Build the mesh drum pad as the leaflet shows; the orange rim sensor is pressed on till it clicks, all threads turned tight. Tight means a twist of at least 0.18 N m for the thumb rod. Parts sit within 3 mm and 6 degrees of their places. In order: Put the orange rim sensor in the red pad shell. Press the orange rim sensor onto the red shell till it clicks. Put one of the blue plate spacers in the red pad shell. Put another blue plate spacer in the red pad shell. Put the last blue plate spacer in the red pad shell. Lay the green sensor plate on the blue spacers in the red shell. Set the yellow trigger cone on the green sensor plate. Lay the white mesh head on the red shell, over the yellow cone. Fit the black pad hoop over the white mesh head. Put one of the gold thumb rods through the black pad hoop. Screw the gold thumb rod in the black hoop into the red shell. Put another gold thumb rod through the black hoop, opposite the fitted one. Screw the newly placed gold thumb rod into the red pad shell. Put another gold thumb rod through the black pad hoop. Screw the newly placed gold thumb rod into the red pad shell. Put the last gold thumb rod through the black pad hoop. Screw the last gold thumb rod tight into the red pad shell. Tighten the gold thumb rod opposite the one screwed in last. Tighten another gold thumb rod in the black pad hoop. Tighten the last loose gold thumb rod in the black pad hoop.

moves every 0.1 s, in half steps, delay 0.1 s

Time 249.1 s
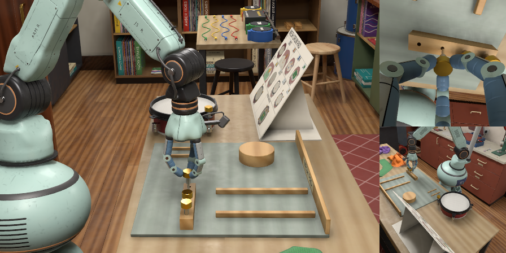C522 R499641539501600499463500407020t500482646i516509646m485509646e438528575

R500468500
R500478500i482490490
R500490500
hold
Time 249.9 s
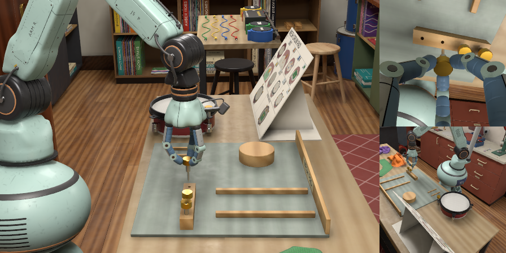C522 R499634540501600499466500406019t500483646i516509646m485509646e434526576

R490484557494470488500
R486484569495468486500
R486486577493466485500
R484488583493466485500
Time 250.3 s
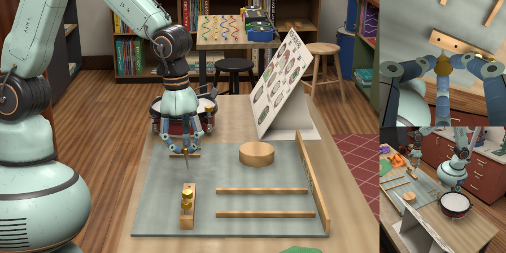C522 R497631551510599496487498401019t500483646i516509646m485509646e426521584

R485488588493468485500t500513494i484491491m516490490
R484490593495468486500t500514493i482490490m518489489
R483490597497466488500
R482490599498466486500
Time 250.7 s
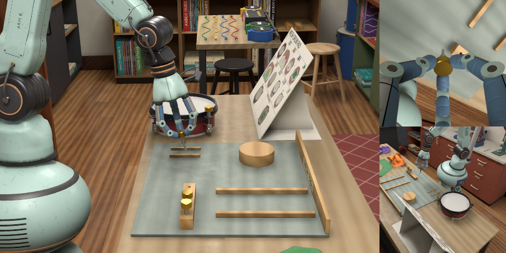C522 R494628570523597495511492401019t500483646i516509646m485509646e412518594

R483490601499466487500
R483492604500466490500
R483494604500466493500
R483492604502466494500
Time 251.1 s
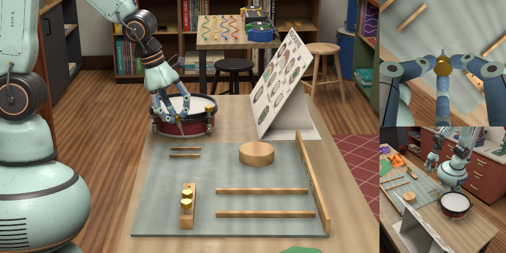C522 R490627592532595500535488407019t500483646i516509646m485509646e400517598

R485492605501466496500
R485494605501466498500
R485494605501466498500
R486494607502466501500
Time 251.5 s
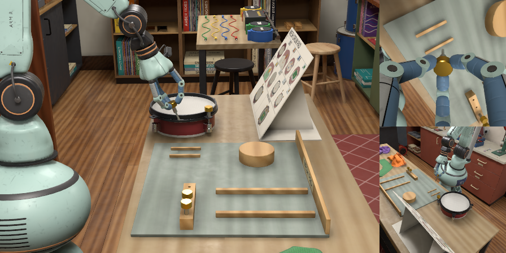C522 R486625614534594508557486419019t500483646i516509646m485509646e395516599

R485496605499466504500
R486498607498466506500
R486498607497466508500
R486498607496464509500
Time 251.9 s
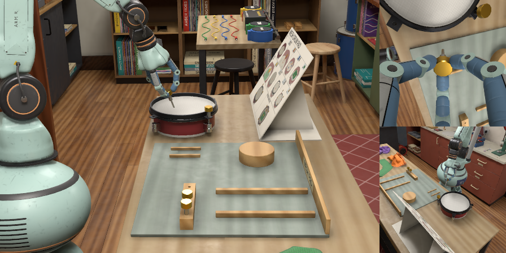C522 R482624637530594515575486436019t500483646i516509646m485509646e397517601

R486500607496464509500
R487502605493466510500
R488502601492466511500
R488504598491466513500
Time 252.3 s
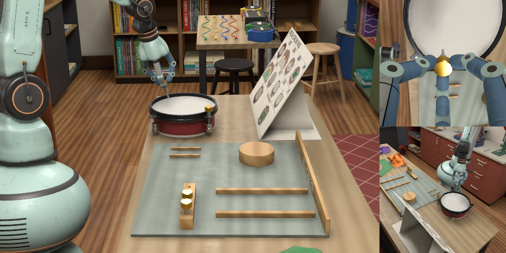C522 R478624659520597516590489458019t500483646i516509646m485509646e405519608

R489506593489466512500
R490508587489466512500
R491508580489466512500
R490512572490466510500
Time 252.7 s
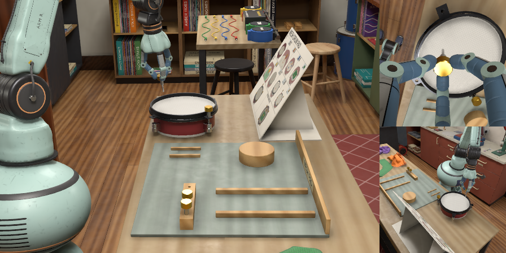C522 R475625679508599511598494483019t500483646i516509646m485509646e414525619

R491516560491468508500
R495516541492474507500
R498514523495480504500
R500508510499490502500
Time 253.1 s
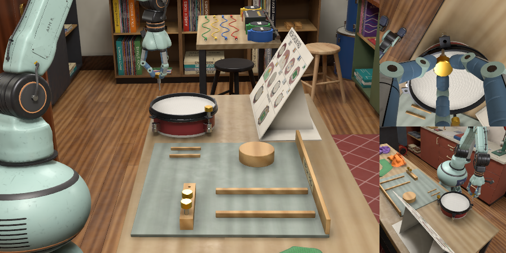C522 R473628692500600504600500506019t500483646i516509646m485509646e421532630

R500502503
hold
hold
R501510498
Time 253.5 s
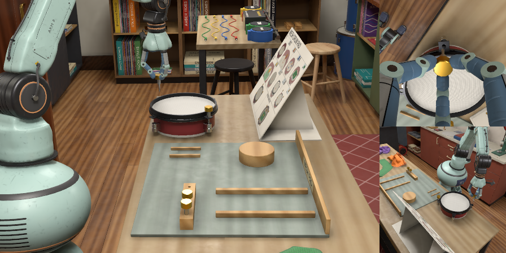C522 R473629693499600503599501511019t500483646i516509646m485509646e422534631

R503520500
R504524501498500499500
R504524501
R502522501
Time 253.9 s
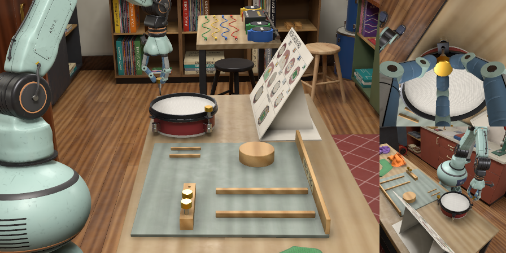C522 R473633693499600503599501511019t500483646i516509646m485509646e422535632

R501516498t500510496i488493494m513493493
R502512497
R502512497
R501514498t500510495
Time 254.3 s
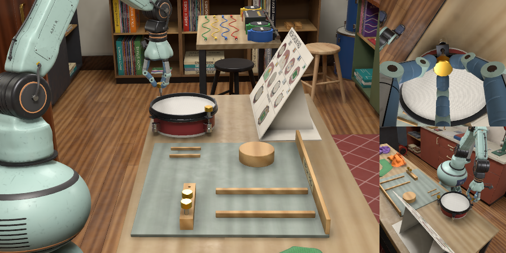C522 R474637693499600503599500511020t500482647i516509646m485509646e423536633

R498514499
R500512500
R500508500
R500504500
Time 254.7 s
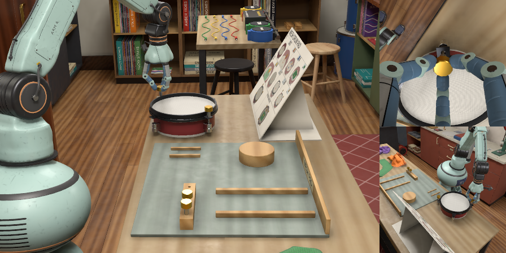C522 R474640693499600502599501511020t500482646i516509646m485509646e424537634

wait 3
R502500501
R502502501
R500504500
R500504500
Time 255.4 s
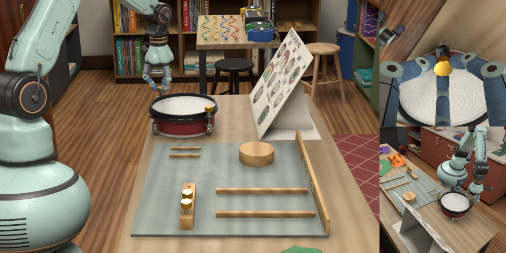C522 R474640693499600503599500511020t500482646i516509646m485509646e424537634

R500504500
R500504500
R500498500t500511495i487492492m514492492
Ri486491492m514491492
hold
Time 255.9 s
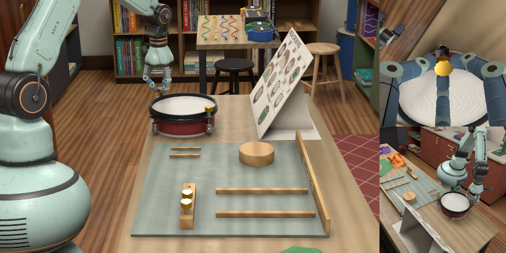C522 R474641693499600502599501511020t500482646i516509646m485509646e425537635

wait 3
R498498499499540502500t500513494i484491491m516491491
R498498499500582503500m517490490
R500500500500598503500m516490491
R501498498500598503500t500512494m515490491
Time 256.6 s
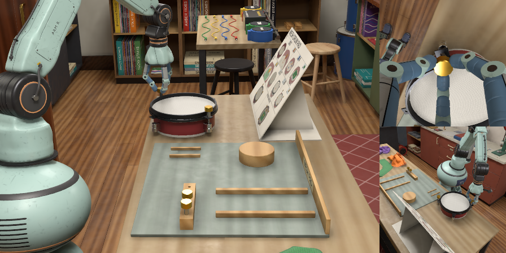C522 R474641693499600502598501482019t500482646i516509646m485509646e425537635

R501498498500596503500i485492492
R500498500500596503500
R500498500498598503500i485493492m514491492
R500498500498596503500
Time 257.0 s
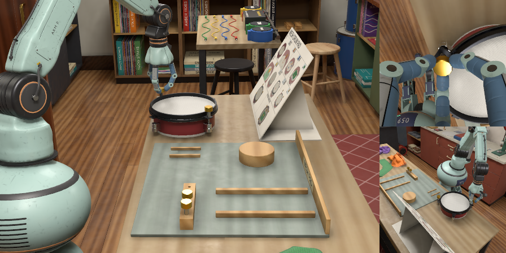C522 R474641693499600503561503421020t500482646i516509646m485509646e425537634

R501498498500598503500
R500498497500598503500
R500498497500598503500
R501498498499592502500i486494493m514492492
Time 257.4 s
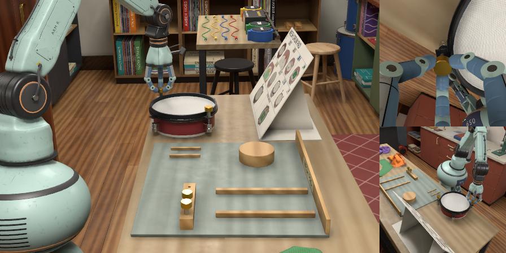C522 R474641693499600503493503400020t500482646i516508646m485508646e425537635

R501498498499558502500
hold
hold
R500498497500500500500
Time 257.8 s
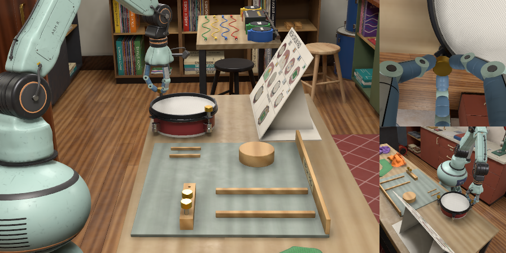C522 R474641693499600502451502413020t500482646i516509646m484508646e425537635

hold
hold
R500500500500500500500
hold
hold
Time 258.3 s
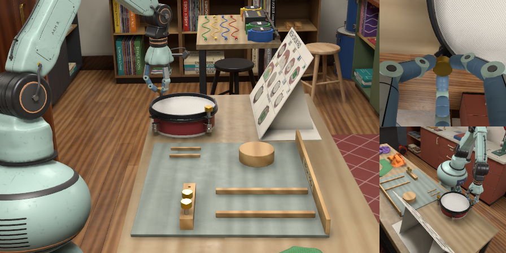C522 R474641694499600502450502413020t500482646i516509646m485508646e425537635

Rt500512495i487493494
Rt500510496i489494495m513493494
R500498497500496500500t500504498i495497498m505497497
R500498497500490500500t500499500i501500500m499500500
R500498497500458500500t500497500i502502500m498502500
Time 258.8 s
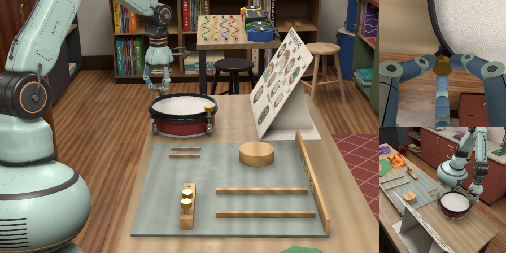C522 R474641693499600502452502412021t500481647i516509646m484508646e425537635

R501498498501418498500t500497500i504502500m497503500
R500500500501396496500
R500500500501390496500t500499499i501501500
R500500500500390497500m498501500
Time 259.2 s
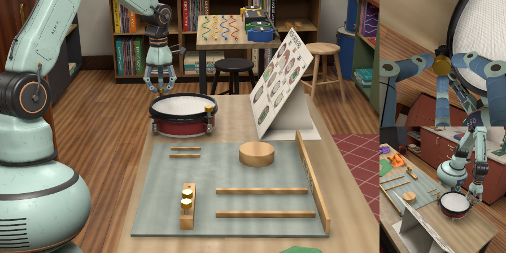C522 R474641693500600502511503401028t500478647i519511646m481511646e424537634

R500500500500390497500t500499500i501501500
R500500500501390498500m499501500
R500500500501388498500i502501501
R500500500501392496500
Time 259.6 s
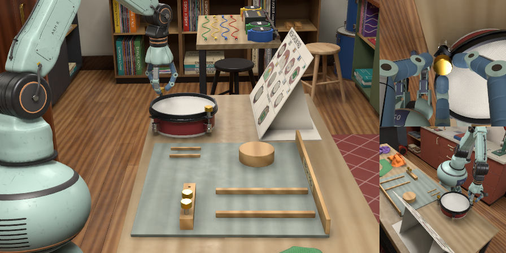C522 R474641693499600502581502441030t500477646i520512646m480512646e425537634

R500500500501392496500
R500500500500388497500
R500500500501390498500
R500500500501388498500
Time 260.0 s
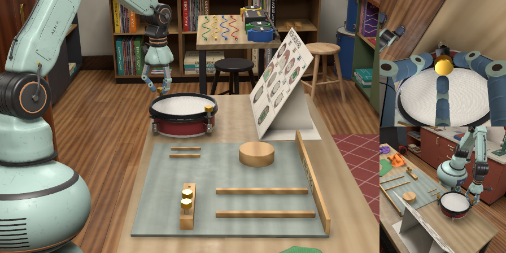C522 R474641693499600502598500519031t500476646i521512647m479512647e425537634

R500500500501390496500
R500500500501392496500
R500500500500392497500
R500500500500390497500
